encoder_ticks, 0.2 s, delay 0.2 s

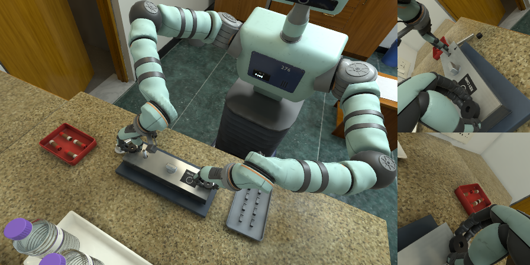R joints 121 57 -109 91 112 -105 160, 626 -259 81, 0 0 -100, 36 -93 0, 25, tips 12 20 104, 20 58 105, 5 58 105. L joints 93 42 -62 82 117 -73 -4, 599 2 81, 0 0 -100, -18 98 0, 25, tips 14 -21 105, 20 -59 106, 6 -58 105. Torso joints 117. Base. Camera 852 72 646, -56 -27 -79, -52 85 8
3424,2702,803,3088,3328,850,3867,25,12,20,104,20,58,105,5,58,105,3108,2528,1347,2979,3378,1220,2002,25,14,-21,105,20,-59,106,6,-58,105,117,0,0,2048

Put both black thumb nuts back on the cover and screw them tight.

3296,2901,956,3253,2989,1212,3203,32,12,18,104,20,62,105,5,61,106,3214,2560,1178,3175,2982,1188,2954,32,13,-18,105,20,-63,106,6,-61,105,117,0,0,2048
